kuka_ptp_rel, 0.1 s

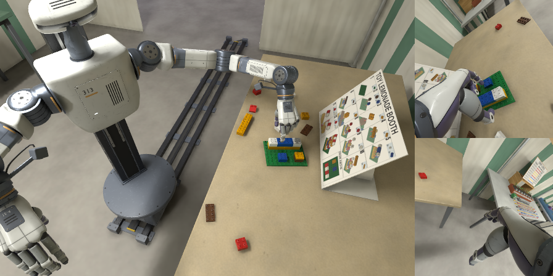R joints 76 59 -41 109 -112 100 -142, 539 -315 273, 0 0 -100, 100 0 0, 96, tips 15 -12 123, 21 106 124, 4 106 125, -13 107 122, -28 104 102. L joints 46 65 -29 77 90 -74 -36, 580 476 89, 1 0 -100, -81 58 -1, 45, tips 15 -6 121, 15 -89 124, 6 -44 74, -10 -40 66, -21 -39 60. Torso joints 581. Base. Camera 922 -151 838, -52 40 -76, 64 77 -3

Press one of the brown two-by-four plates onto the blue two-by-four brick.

R: PTP_REL {A1 -0.03, A2 0.05, A3 0.03, A4 0.03, A5 0.03, A6 -0.02, A7 -0.01}
L: PTP_REL {A1 -0.32, A2 0.22, A3 0.12, A4 -1.29, A5 -1.20, A6 1.41, A7 1.82}
L: GRIP(31.1)
L: SET_thumb({thumb_x 0.1, thumb_y -1.0, thumb_z -2.3})
L: SET_index({index_x 0.5, index_y 2.4, index_z -2.6})
